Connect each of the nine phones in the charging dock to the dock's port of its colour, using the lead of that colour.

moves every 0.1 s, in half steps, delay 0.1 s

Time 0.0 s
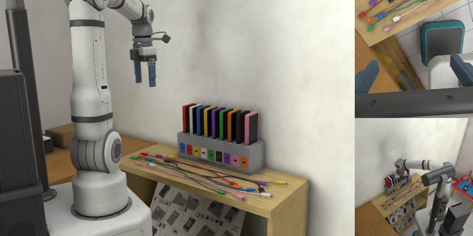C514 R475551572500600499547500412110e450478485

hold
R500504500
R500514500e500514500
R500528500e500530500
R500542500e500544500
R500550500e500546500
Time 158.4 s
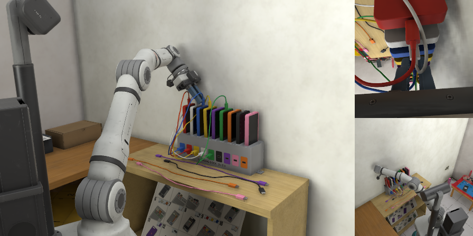C514 R527576611552577464562494578011e469539544

R501524498
R503524499
R504526500
hold
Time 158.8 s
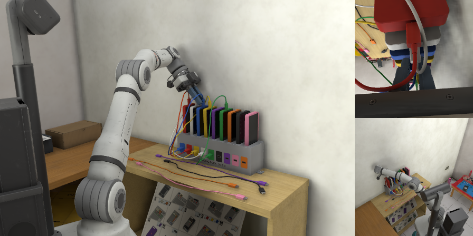C514 R527577610553577464562494578011e469538544

R502520501
R501514503498500503500
R502512501
R502510501
hold
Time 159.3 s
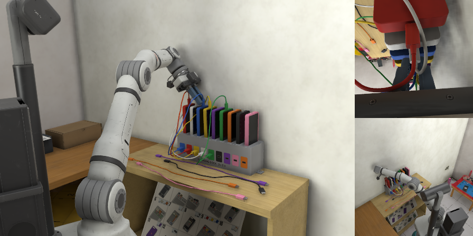C514 R527577611553577463562495578011e469539544

hold
R500514500
R501518498
R503524499
R503530499
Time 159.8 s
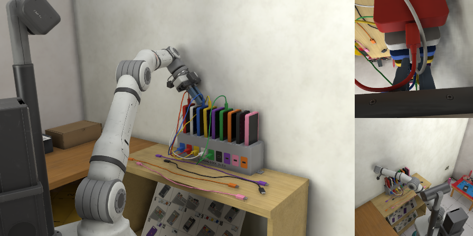C514 R527577611553576463562494578011e469538544

hold
hold
R503524502
R502516501
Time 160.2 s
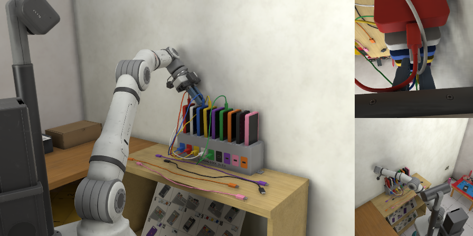C514 R527577611554576463562494578011e469538544

R502512501
R500510500
hold
hold
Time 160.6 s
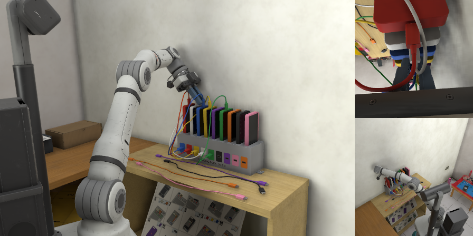C514 R527577611553576463562494578011e469539544

R499498502
R499488502
R499486502
hold
hold
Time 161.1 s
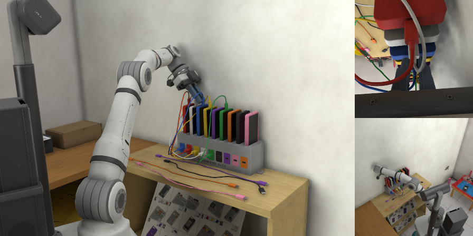C514 R527575611552577463563495578011e469539545

hold
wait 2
R501508498
R501514498500500500510
R501512498500500500507
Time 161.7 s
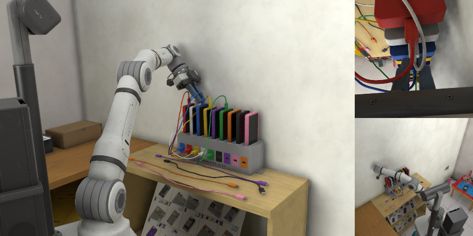C514 R527575611552577463563495578011e469539545

hold
hold
R500498500
R494488503
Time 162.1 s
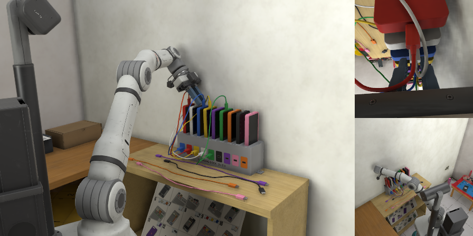C514 R527577611552577463563495578018e469539545

R484472507
R467448514
R453430520501498498500
R431434521505496496500
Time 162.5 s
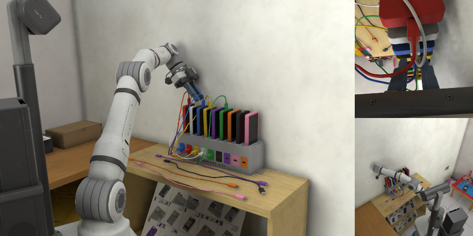C514 R524572612552577463563495578018e468540546

R412448518507494495500
R396472514507494495500
R391492511505496496500
R397526509
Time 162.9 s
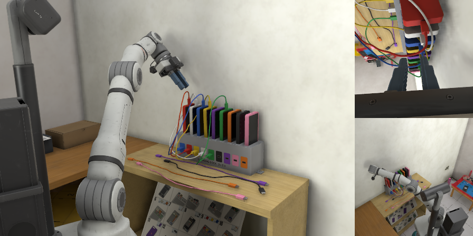C514 R505561616556577469559490580018e458538546

R409552504
R428580499497502501500
R444594494497502501500
R460604489495504502500
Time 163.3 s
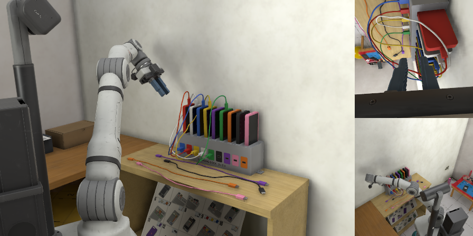C514 R488572617557576468559490580018e451535544

R475608484494504503500
R487612479494506503500
R496610477494506503500
R504608472494506503500
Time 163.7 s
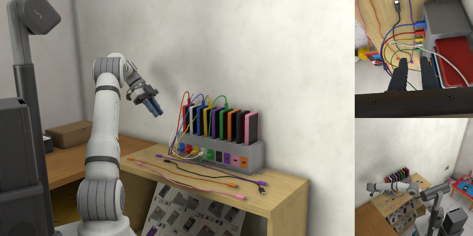C514 R484594614555575463562493578018e450536544

R510608469494504503500
R518602467495504502500
R522594469495504502500
R521572475495504502500
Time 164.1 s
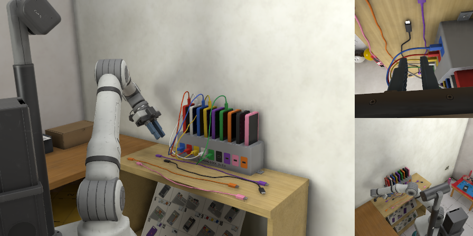C514 R486615607553574458564498577018e452538547

R512548482
R505520491
hold
R502500501
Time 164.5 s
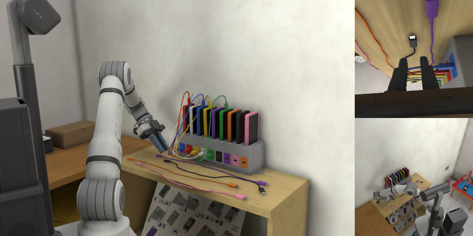C514 R488624604552573456565500576018e453539548

hold
hold
R503514499
R505528496
R507536495
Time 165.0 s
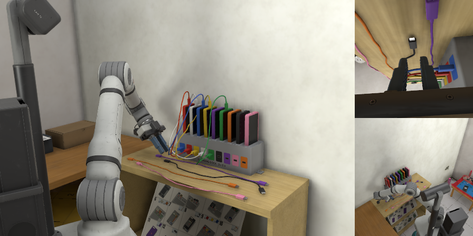C514 R489626604552573456565499576018e453540549

R505534496
R503530499
R500524500
R500514500
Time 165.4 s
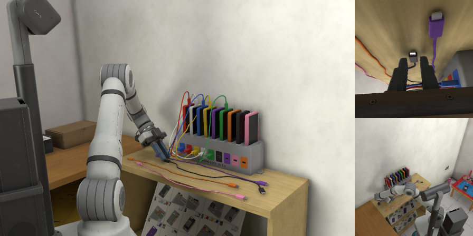C514 R490632604552573456565500576018e454541550

R500506500
R500502500
R500502500500500500481
hold
hold
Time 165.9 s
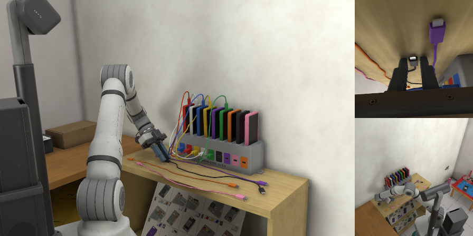C514 R489633604552573456565500576018e454542551

hold
hold
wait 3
R494496506502498501500
R483490514502496501500
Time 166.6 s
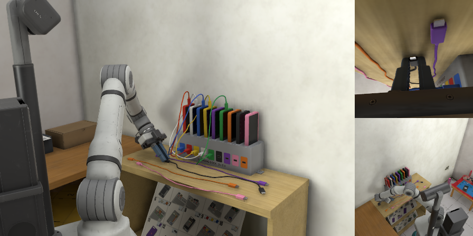C514 R489633603552573455565500576012e454542551

R456490530500494500500
R434494546500492500500
R419498556500492500500
R421498552500492500500
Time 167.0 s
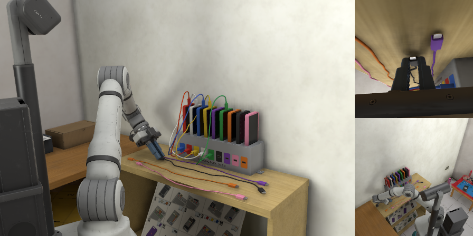C514 R482632609553573458563500578012e450544553

R440504538500494500500
R465512522500496500500
R488510509
hold
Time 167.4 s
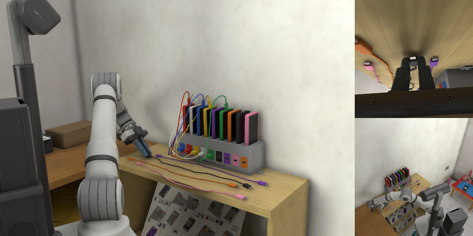C514 R470633617555573460559500581011e443550558

hold
hold
R500500500500500500510
R500500500500500500507
hold
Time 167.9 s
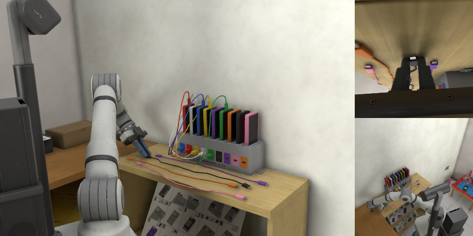C514 R469633618555574460559500581011e443550558

hold
R501490498
R499474497
R500462491504506497500
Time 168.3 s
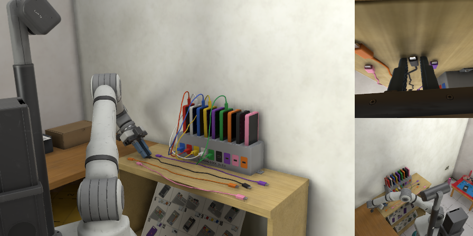C514 R469633618555574460559500581018e443550558

R500462479508516493500
R503466465512526491503
R505468455515532490500
R507468447516536488500
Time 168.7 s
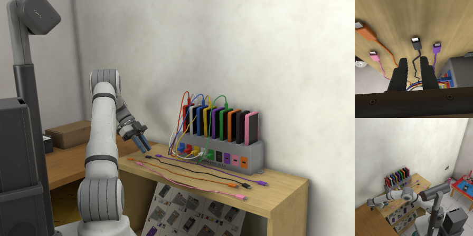C514 R470625613553574458568492573018e444543552

R507468442515538485500
R509468439515538485500
R510468437514538487500
R512468438514536487500
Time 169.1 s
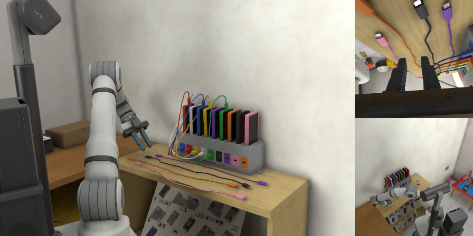C514 R471619603550573454581479554021e446538546

R513470439514536487500
R516472438514538487500
R517472436514538487500
R519474437514538487500
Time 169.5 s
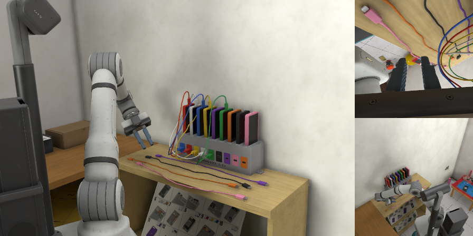C514 R473613590544574449590467530021e448530537

R520474438514538487500
R522476439514538487500
R524478440512536486500
R524480440514536487500
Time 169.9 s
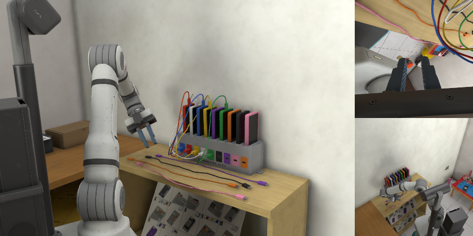C514 R478608576536576446590456499021e452523524

R527480442514538487500
R529482443514538487500
R531484444512538486500
R533486445512538486500
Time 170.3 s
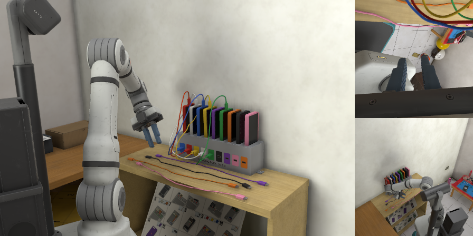C514 R483604564529578445582449472021e454519513

R534486446514538487500
R537488450514536487500
R539488451514536487500
R540492453512536486500
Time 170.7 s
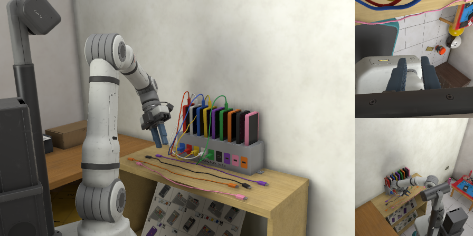C514 R490602554522581446566446447021e456516503

R541494454512538486500
R545496456512538486500
R547496457514538487500
R548500458514536487500
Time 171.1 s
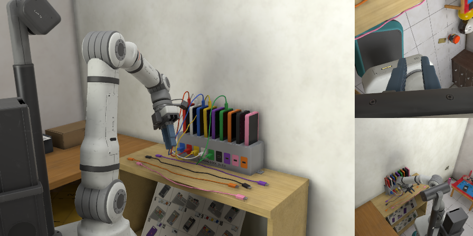C514 R498601545516584448544447428021e456515497

R550502464512536486500
R551504466512538486500
R551506469512538486500
R554506468512538486500
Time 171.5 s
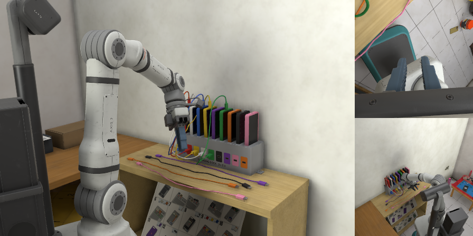C514 R507601538511587452523450416021e457514494

R554508473512536486500
R555512475512536486500
R555514480513536484500
R555514483513538484500
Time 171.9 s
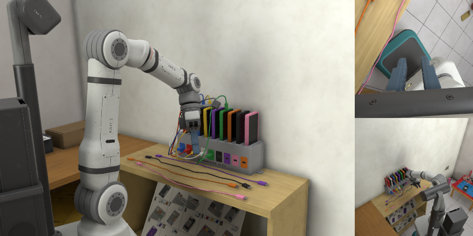C514 R517603532507590457495457410021e459514492

R556516485512538486500
R555518487512538486500
R555520492510536485500
R553520495511536483500
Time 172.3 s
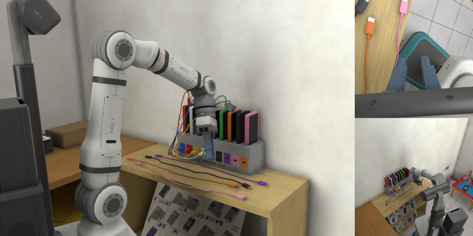C514 R530607529505593464464468412021e465515494

R554524498511536483500
R554526502513538484500
R552528506512538486500
R551530510510536485500
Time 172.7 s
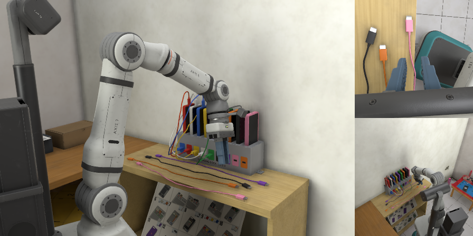C514 R539611529507595469443478421021e469516496

R553532516511536483500
R552536522511536483500
R552540529511536483500
R547540531508530486500
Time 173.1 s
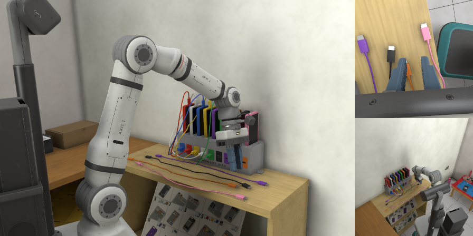C514 R551619532510596475421492440021e479520501

R534532526506522490500
R520520518504514493500
hold
R503502502
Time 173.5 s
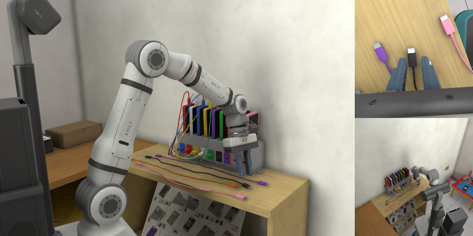C514 R557624537512596476413499451021e484522505

hold
hold
R499514502500498500500
R496528503500496500500
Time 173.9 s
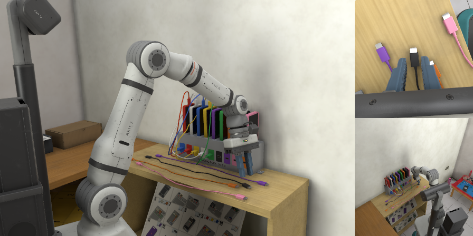C514 R558625537513596477413500452021e484523505

R496538503500496500500
R499534502
R499530502500498500500
R499524502
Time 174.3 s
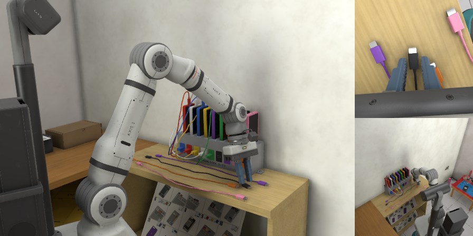C514 R557632537513596477413500450021e486524507

R500514500
R500508500
hold
hold
